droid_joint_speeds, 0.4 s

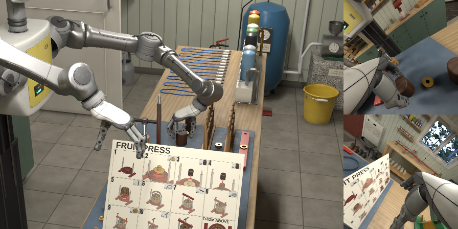R joints -6 133 -4 129 84 -29 57, 536 -426 362, 0 0 -100, 100 0 0, 104, tips 9 -10 133, 25 112 135, 7 113 135, -11 113 131. L joints 67 42 -74 72 111 -99 -126, 611 243 56, 0 0 -100, 98 21 0, 55, tips 13 -15 134, 26 -87 135, 7 -87 135, -11 -43 71. Torso joints 835. Base. Camera 898 -1660 1110, -15 88 -45, 98 18 2

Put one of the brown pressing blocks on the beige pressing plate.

[0.00, 0.00, 0.00, 0.00, 0.00, 0.00, 0.00, 0.00, 0.000, 0.000, 0.000, 0.000, 0.000, 0.000, 0.000, 0.000, 0.000, 0.000, 0.000, 0.000, 0.00, 0.00, 0.00, 0.00, 0.00, 0.00, 0.00, 0.58, 0.003, -0.017, -0.001, 0.000, 0.016, 0.000, 0.000, 0.015, 0.000, 0.000, 0.000, 0.000, 0.000, 0.000, 0.000, 0.000]
